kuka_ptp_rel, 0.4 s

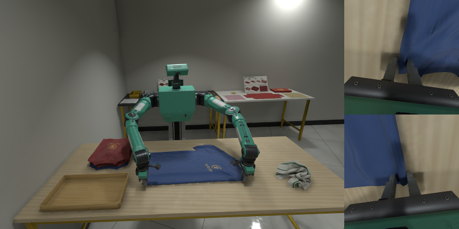R joints 86 16 -105 38 -76 86 -69, 773 -232 23, -17 1 -99, 99 0 -17, 25. L joints 88 24 -114 33 111 -85 -83, 773 374 28, -17 0 -99, -99 -1 17, 24. Torso joints 585. Base. Camera 1684 -63 797, -94 1 -35, 2 100 -3

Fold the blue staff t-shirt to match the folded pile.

R: PTP_REL {A1 1.41, A2 -0.99, A3 0.44, A4 -2.07, A5 0.33, A6 2.04, A7 -0.98}
L: PTP_REL {A1 1.78, A2 -1.37, A3 -1.91, A4 -2.59, A5 2.20, A6 -1.80, A7 -1.46}
SET_torso({t1 1.3})
